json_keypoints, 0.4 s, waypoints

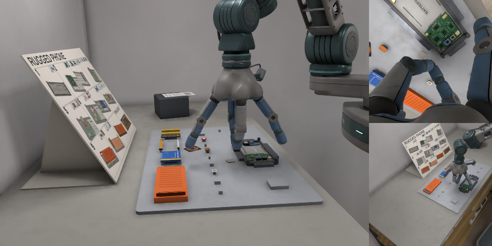R 478 199 60, 0 0 -100, -12 99 0, 0, tips 0 -5 157, 100 0 155, 0 8 157, -102 0 154. Camera 524 933 286, 9 -97 -24, -100 -8 -4
{"arm": {"points": [477.1, 199.2, 179.6, 478.7, 188.7, 59.6, 476.3, 208.6, 59.5], "thumb": [0.0, -5.1, 156.8], "index": [99.8, 0.0, 155.0], "middle": [0.0, 7.7, 157.1], "ring": [-101.8, 0.0, 154.3]}}

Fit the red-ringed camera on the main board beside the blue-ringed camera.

{"arm": {"points": [443.6, 191.7, 173.2, 444.5, 181.0, 53.3, 442.2, 201.0, 53.2], "thumb": [0.0, 19.1, 139.3], "index": [97.8, 0.0, 156.1], "middle": [0.0, -27.9, 128.3], "ring": [-98.3, 0.0, 155.4]}}
